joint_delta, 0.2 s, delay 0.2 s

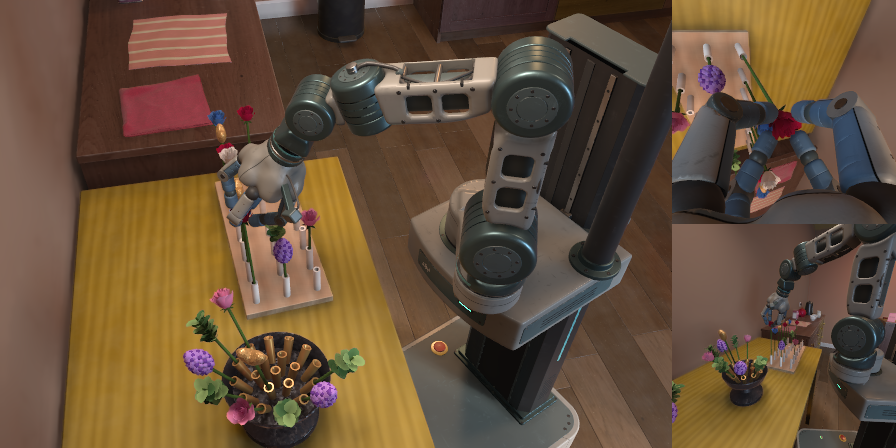R joints -48 94 -7 119 2 39 12, 448 -177 1065, 31 -36 -88, 43 -77 47, 26, tips 0 -22 157, 24 0 157, 0 23 157, -23 0 157. Torso joints 595. Base. Camera 771 571 1847, -39 -58 -71, -83 56 0

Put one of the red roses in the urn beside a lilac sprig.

R516424479364503688486485t500508496i485501493m500485493r515501493 B500500500
